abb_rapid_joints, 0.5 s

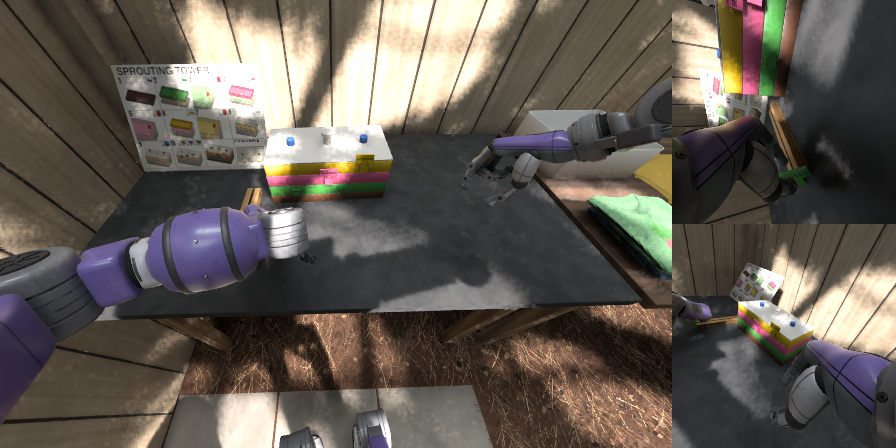R joints 96 99 -71 114 113 -49 -5, 421 -347 187, -7 30 -95, 95 31 3, 22, tips 15 21 124, 15 73 126, 6 44 74, -10 40 66. L joints 90 25 -91 106 13 -112 50, 510 137 45, 6 73 -68, -99 12 4, 11, tips 15 -28 124, 15 -65 125, 7 -43 74, -10 -40 66. Torso joints 406. Base. Camera 169 -16 480, 61 -13 -78, -21 -98 0
T_ROB_R: MoveAbsJ [96.2,98.5,-71.0,114.4,112.7,-48.6,-4.5], vmax, fine, tool0;
T_ROB_R: g_MoveTo 21.6;
T_ROB_R: Set_thumb [14.8,21.4,124.3];
T_ROB_R: Set_index [15.2,72.5,125.8];
T_ROB_R: Set_middle [5.8,43.5,73.9];
T_ROB_R: Set_ring [-10.4,40.0,65.9];
T_ROB_L: MoveAbsJ [90.4,24.9,-90.6,105.8,12.6,-111.7,49.7], vmax, fine, tool0;
T_ROB_L: g_MoveTo 11.2;
T_ROB_L: Set_thumb [14.9,-28.0,124.0];
T_ROB_L: Set_index [15.4,-65.1,125.1];
T_ROB_L: Set_middle [6.5,-43.3,74.5];
T_ROB_L: Set_ring [-10.2,-40.2,66.2];
Set_torso [405.8];
Set_base [0.0,0.0,0.0];

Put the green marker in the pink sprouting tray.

T_ROB_R: g_MoveTo 21.5;
T_ROB_R: Set_thumb [14.5,21.6,124.3];
T_ROB_R: Set_index [15.1,72.1,125.8];
T_ROB_R: Set_middle [5.7,43.7,74.2];
T_ROB_R: Set_ring [-10.4,40.0,65.8];
T_ROB_L: MoveAbsJ [90.2,26.0,-91.2,105.6,12.4,-110.3,50.0], vmax, fine, tool0;
T_ROB_L: g_MoveTo 11.5;
T_ROB_L: Set_thumb [15.1,-27.3,124.7];
T_ROB_L: Set_index [15.3,-65.4,125.1];
T_ROB_L: Set_middle [6.4,-43.3,74.0];
T_ROB_L: Set_ring [-10.3,-40.2,65.7];
Set_base [0.1,0.0,0.0];
